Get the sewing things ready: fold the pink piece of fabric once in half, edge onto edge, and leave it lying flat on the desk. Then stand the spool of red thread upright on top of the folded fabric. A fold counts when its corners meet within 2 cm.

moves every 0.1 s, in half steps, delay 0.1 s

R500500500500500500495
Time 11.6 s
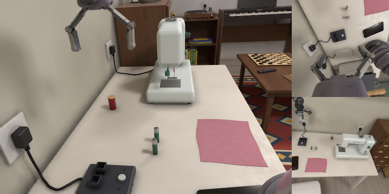C527 R477524349499600501599501486092

R522518508500486500500
R555546523500464500490
R577564531500452500500
R581566533500448500494
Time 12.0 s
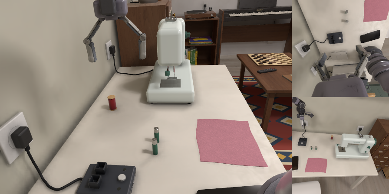C527 R484531352499600501600501503082

R580566531500448500500
R581566533500446500493
R581566533500446500500
R581566533500446500492
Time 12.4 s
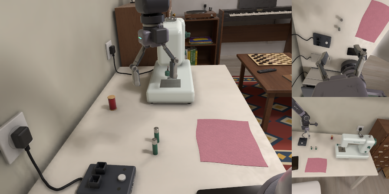C527 R505547360499600500589501546072

R581566533500446500500
R581566533500446500492
R581566533500446500500
R581566533502448500493
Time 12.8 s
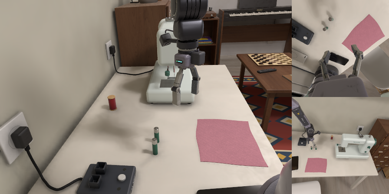C527 R521560366499600500567501574061

R581568533502448500500
R579568533500446498495
R572570530500452498500
R564574527502460500500
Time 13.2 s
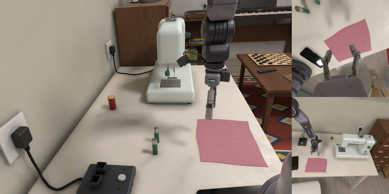C527 R538575373500600499534501594053

R548572520500474500500
R533568515500488500500
R520550509
R511528504
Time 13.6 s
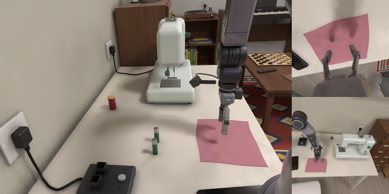C527 R548591377500600499518501598053

R504510501
hold
hold
R500502498
R506514489
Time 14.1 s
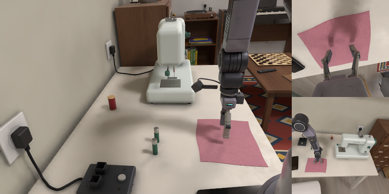C527 R549593378500600500518500598053

R513524480
R512518486
hold
hold
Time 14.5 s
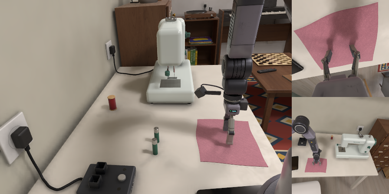C527 R551597375500600500518500598053

hold
R500502500
R500508500
R500512500
R500510500
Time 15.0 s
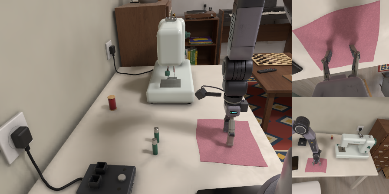C527 R551598375500600500518500598053

R500500500
hold
hold
hold
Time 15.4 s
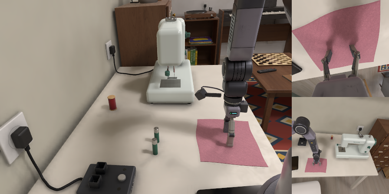C527 R551598375500600500518500598053

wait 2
R500502500
R500504500502500500493
hold
R500502498500500500490
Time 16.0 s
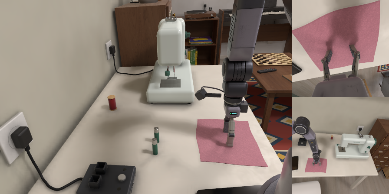C527 R551598375500600501518499598052

R500502498500500500490
R500502498500500500490
R500502500500500500490
R500502500500500500490
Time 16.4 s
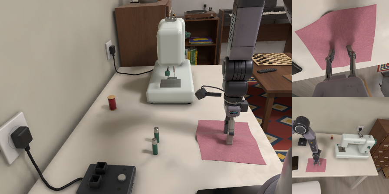C527 R551597375500600501518499598032

R500504498500500500490
R500504498500500500490
R500504498500500500490
R500504498500500500491
